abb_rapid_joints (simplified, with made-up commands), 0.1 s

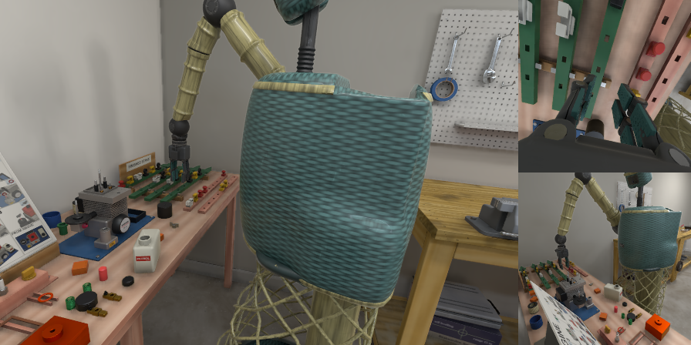R joints 141 -5 -2 120 12 -21 68, 632 -212 114, 1 -1 -100, -98 -21 -1, 40. Torso joints 651. Base. Camera -151 749 529, 36 -88 -29, -91 -40 7
MoveAbsJ [141.1,-4.8,-1.7,120.2,12.4,-20.7,68.1], v10, fine, tool0;
g_MoveTo 39.7;
Set_torso [651.3];
Set_base [0.0,0.0,0.0];

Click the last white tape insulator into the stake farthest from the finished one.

MoveAbsJ [143.1,-6.3,0.9,125.7,14.0,-17.5,69.0], v300, fine, tool0;
